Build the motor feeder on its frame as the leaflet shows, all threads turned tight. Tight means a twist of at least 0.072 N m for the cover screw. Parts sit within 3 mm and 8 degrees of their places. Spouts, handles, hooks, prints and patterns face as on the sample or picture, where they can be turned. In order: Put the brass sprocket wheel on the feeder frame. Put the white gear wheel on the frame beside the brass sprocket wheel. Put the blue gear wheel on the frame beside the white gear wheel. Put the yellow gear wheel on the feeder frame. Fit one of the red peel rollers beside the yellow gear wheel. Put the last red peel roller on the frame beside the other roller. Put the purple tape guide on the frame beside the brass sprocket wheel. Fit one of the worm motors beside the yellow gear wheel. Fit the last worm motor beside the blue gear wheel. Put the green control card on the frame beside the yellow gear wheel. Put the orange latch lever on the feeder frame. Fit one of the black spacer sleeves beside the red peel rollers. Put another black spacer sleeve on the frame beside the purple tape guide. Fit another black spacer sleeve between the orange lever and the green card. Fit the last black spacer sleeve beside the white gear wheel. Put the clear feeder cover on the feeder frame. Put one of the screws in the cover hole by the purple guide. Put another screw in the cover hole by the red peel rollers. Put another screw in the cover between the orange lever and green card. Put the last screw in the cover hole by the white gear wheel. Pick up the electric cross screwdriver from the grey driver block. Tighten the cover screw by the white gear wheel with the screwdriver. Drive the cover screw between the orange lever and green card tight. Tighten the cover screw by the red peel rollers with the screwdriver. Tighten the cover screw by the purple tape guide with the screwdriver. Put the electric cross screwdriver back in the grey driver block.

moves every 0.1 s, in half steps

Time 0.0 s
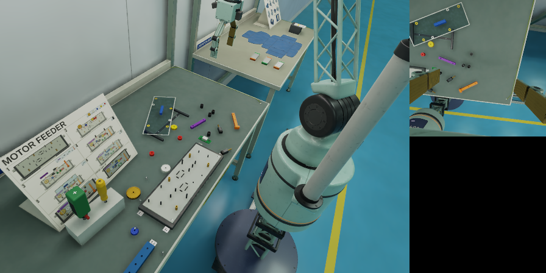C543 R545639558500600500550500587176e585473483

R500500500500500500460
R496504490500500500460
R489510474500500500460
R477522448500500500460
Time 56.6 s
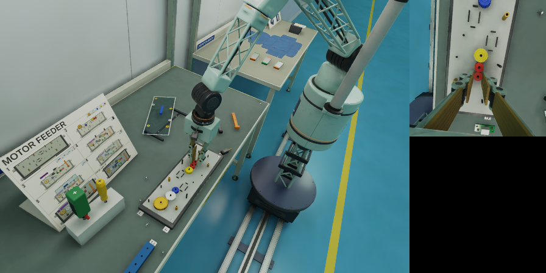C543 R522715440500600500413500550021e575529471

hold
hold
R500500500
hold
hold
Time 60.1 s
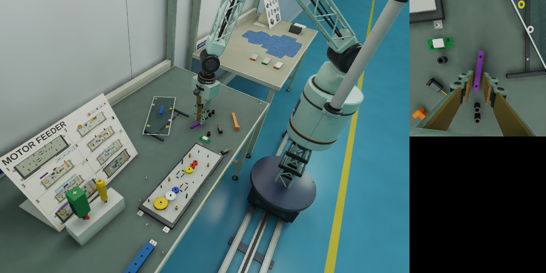C543 R527718516500600500428500569025e563521522

R500514500
R500508500
hold
R500500500500500500484
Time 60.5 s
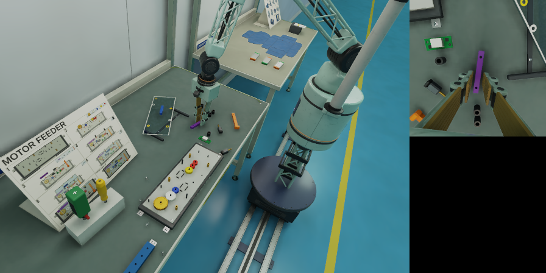C543 R527720516500600500428500569025e562523521

hold
hold
hold
hold
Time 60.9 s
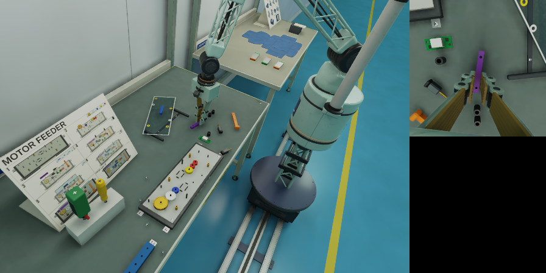C543 R527720516500600500428500569013e562523521

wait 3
R499482498
R496464490
R488444462500498500500
R478440434502496499500
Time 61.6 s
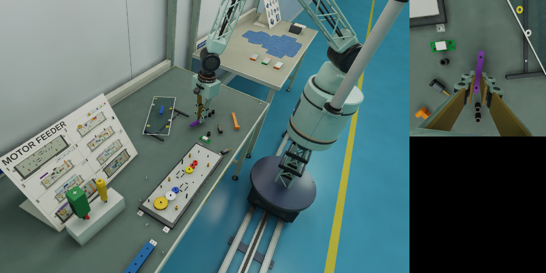C543 R526714514499600499428500569013e566518520

R467456410502494499500
R463476398500494500500
R461494392498494501500
R462496389498494501500
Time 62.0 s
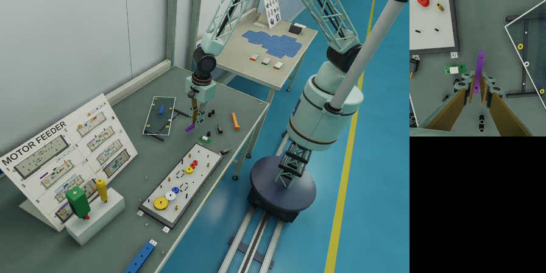C543 R520708497501600501425500567013e569517507

R460498391497492502500
R460498391497492502500
R460498391497494502500
R462498389497494502500
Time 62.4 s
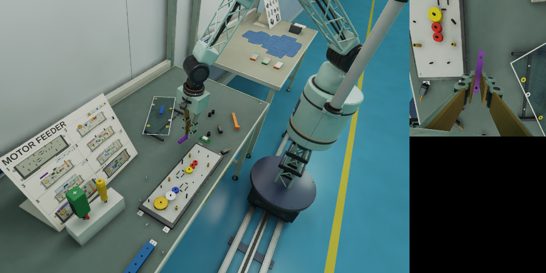C543 R511707472501600502422499563013e570522493

R463500391497494502500
R461500392497494502500
R461496392497494502500
R461498392497494502500
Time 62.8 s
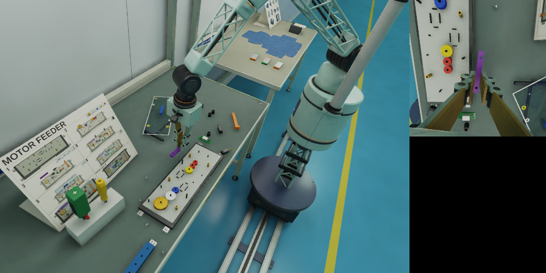C543 R503706449501600502419500559013e569530480

R461498392495494503500
R461498392495494503500
R461498392497492502500
R461498392497492502500
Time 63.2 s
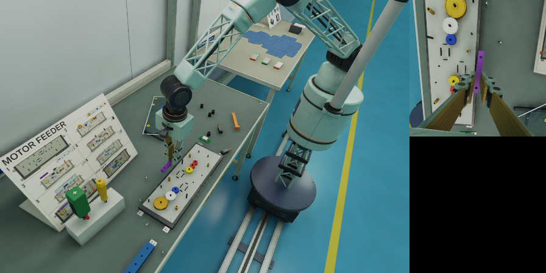C543 R495705427501600501417500555013e569540469

R460500391498494504500
R461502392498496504500
R464508400498496504500
R468514414495494503500
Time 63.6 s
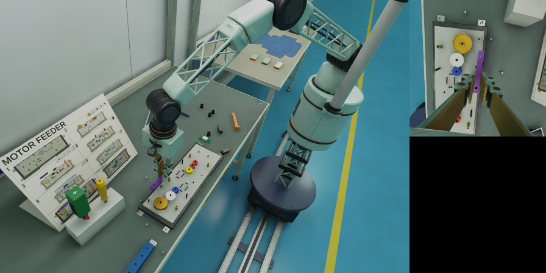C543 R487705405501600502415500552013e568555457

R477518444495494503500
R487518471
R494514490
R499506498497498502500
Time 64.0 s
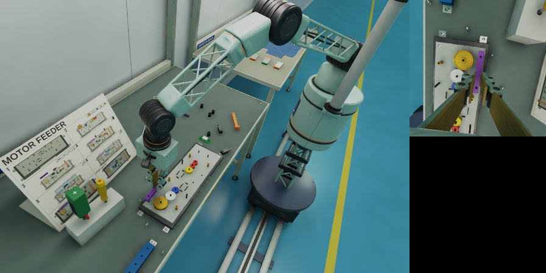C543 R484709397500600501413500550013e567563454

hold
hold
hold
hold
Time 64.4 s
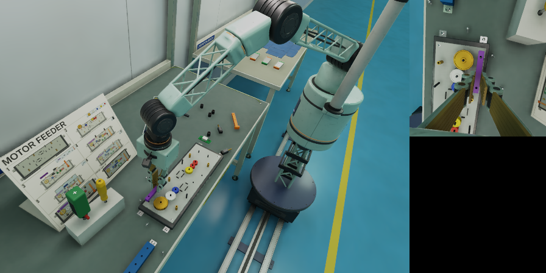C543 R484709397500600500413500549013e567562454

R499506498
R499512498
R500514500
R500512500
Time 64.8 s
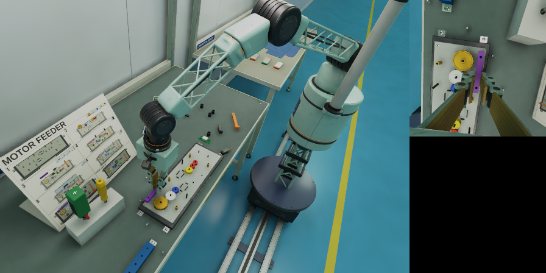C543 R484711397500600500413500549013e567563454

R500516500
R500524500
R500520500
R500510500500500500510
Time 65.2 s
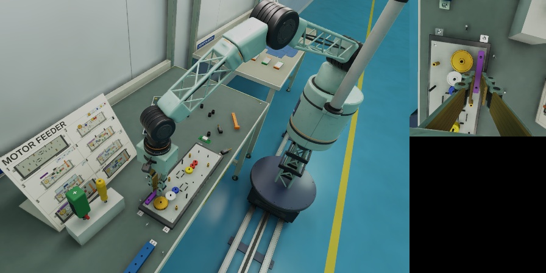C543 R484715397500600500413500549013e566566453

R500502500500500500507
hold
hold
hold
hold
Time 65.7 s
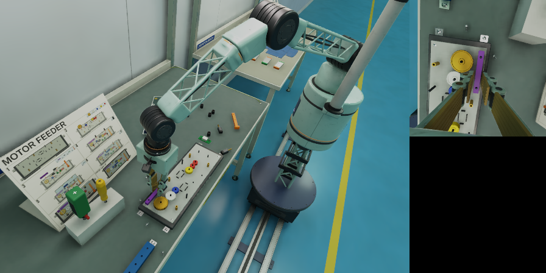C543 R484715397500600500413500549020e566566453

hold
R505482504
R512466511500502500512
R533454531500506500500
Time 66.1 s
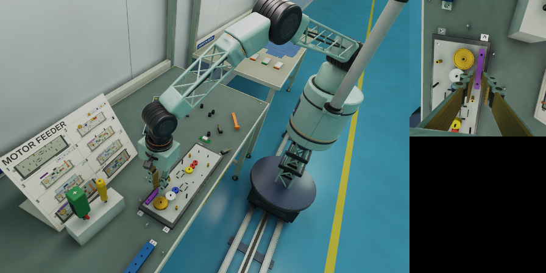C543 R486710399499600500413500550024e567562454

R559462553500510500500
R576474568502514499500
R581484574502514499500
R582498576502512496500
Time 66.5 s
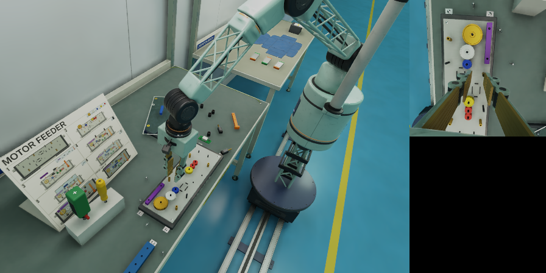C543 R501706412498600499418499558032e573542460

R584500578502512496500
R581500577502514496500
R582500576504514495500
R582498576504514495500
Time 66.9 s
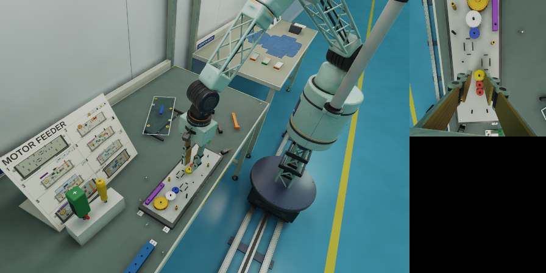C543 R518706428498600499424499565032e579528466

R582500576502514496500
R584502578502514496500
R582500576503512493500
R581500574503512493500
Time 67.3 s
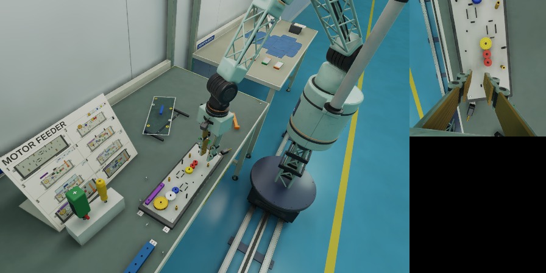C543 R535706443498600499431500572032e583518472

R582502576504514495500
R582504576502514496500
R580510572502512496500
R569524565502512496500
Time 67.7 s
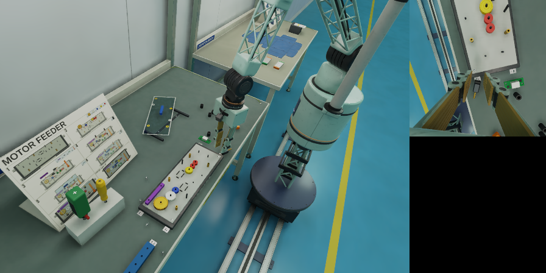C543 R552707458498600499438500578032e586511478

R558536551502514496500
R534538533502512496500
R516530514502508496500
R504516502
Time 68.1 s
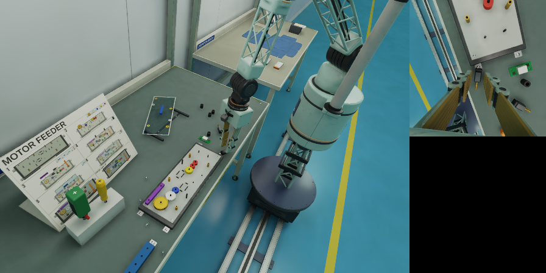C543 R558714464499600499444500583032e583514479

R500508500
R500502500502500499500
hold
hold
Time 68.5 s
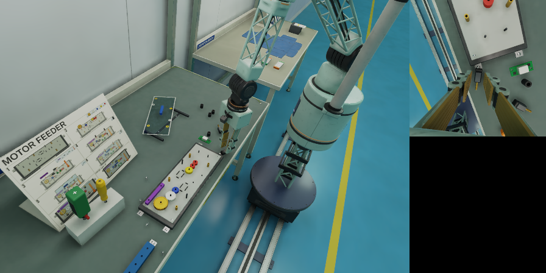C543 R558714464500600500444500583032e583515478

hold
R498510501
R498522501500498500500
R498526501
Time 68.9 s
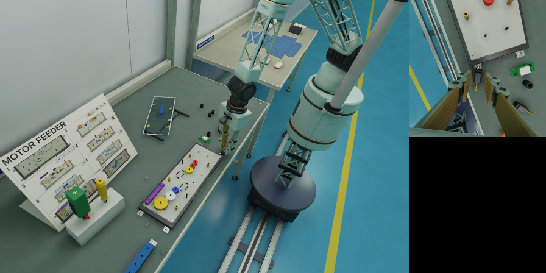C543 R558717464500600500443500582032e581517477

R498522501
R500514500
hold
R500502500
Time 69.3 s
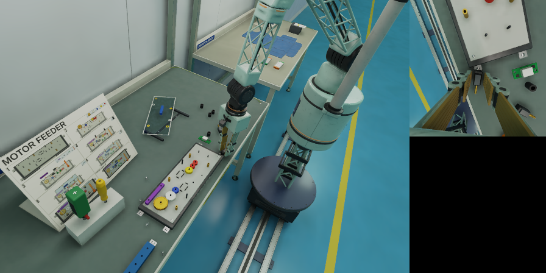C543 R558719464500600500443500582032e580519476

R500500500500500500483
hold
hold
hold
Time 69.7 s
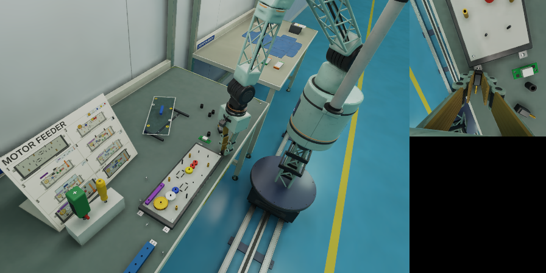C543 R558720464500600500443500582019e580520476

hold
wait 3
R496482498
R490462492
R471442476500494500500
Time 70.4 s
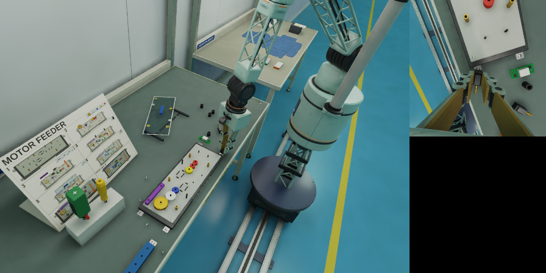C543 R557715463500600500443500582019e581517477

R446440456500486500500
R427454439502482499500
R413476429500482500500
R409490425498480501500
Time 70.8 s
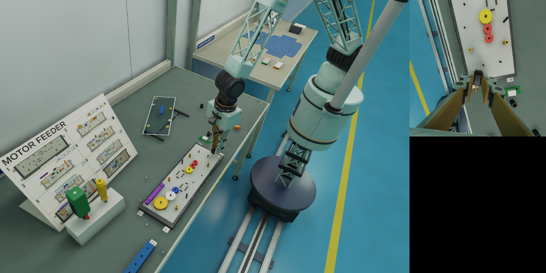C543 R541706451501600501433500574019e584514476

R409494425497480502500
R410496427498480504500
R409496425498480504500
R409498425498480504500
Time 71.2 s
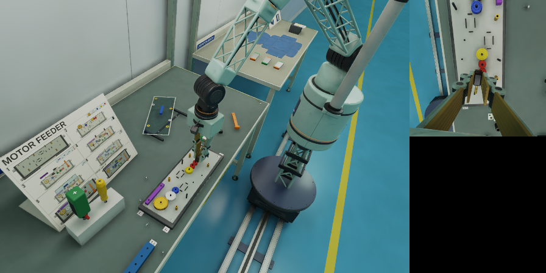C543 R523705436502600502423501564019e580523471

R411500426496482505500
R418512433496482505500
R429522443496482505500
R453530463496484505500
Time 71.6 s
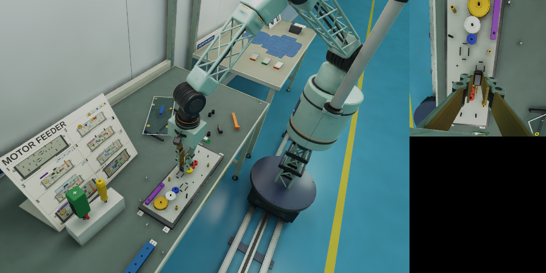C543 R507707423502600501415501553019e574535465

R477530481496488505500
R495522496
R500512500498498504500
R501506502
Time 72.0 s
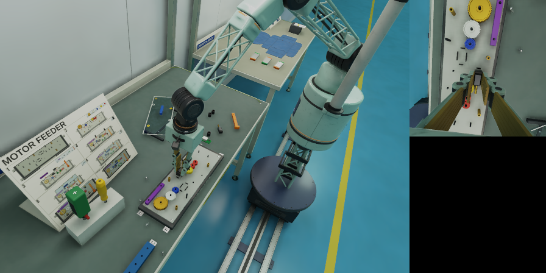C543 R506711422500600500413500549019e573539464

hold
R500502500
hold
hold
R500506500
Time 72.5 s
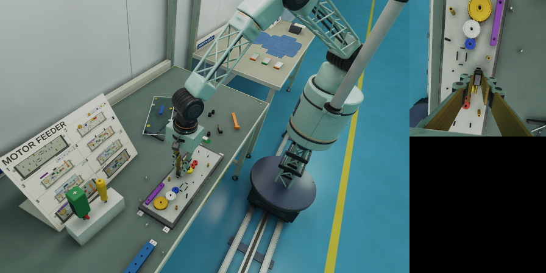C543 R506712422500600500413500549019e573539464

R500510500
R500512500
R502508499
R502510499
